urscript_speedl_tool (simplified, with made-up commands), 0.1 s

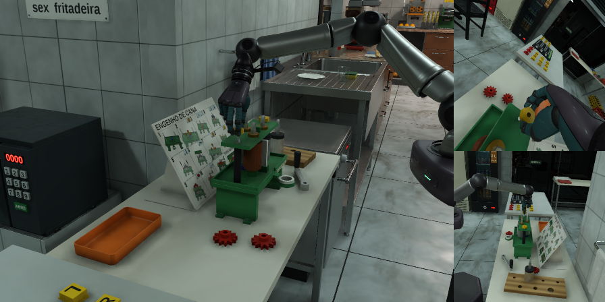R 37 362 1178, 0 100 0, -36 0 -93, 26, tips 15 26 124, 24 67 125, 5 68 125, -10 42 56, -22 42 51. Base. Camera 1380, 0 34 94, 100 -1 0

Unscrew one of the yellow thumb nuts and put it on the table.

speedl(in_tool([-0.032, 0.066, -0.014, 0.00, 0.00, 0.59]), a=5)
rq_move(225)
set_thumb([0.000, 0.000, 0.000])
set_index([0.000, 0.000, 0.000])
set_middle([0.000, 0.000, 0.000])
set_ring([0.000, 0.000, 0.000])
set_little([0.000, 0.000, 0.000])
set_base([0.000, 0.000, 0.00])
